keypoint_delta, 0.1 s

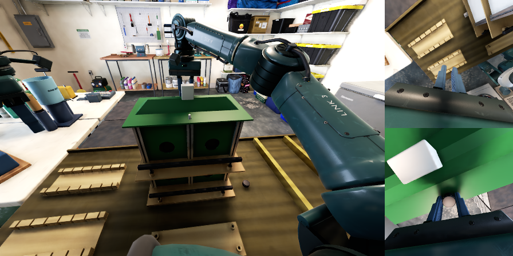R -25 185 496, 0 100 0, -100 0 7, 29. L -394 182 266, 1 100 0, 79 0 -62, 14. Base. Head -18 35. Camera 562, 0 58 81, 100 0 0

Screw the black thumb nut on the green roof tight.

R501500501470500493534500507 L500500500 B500500500 E500500
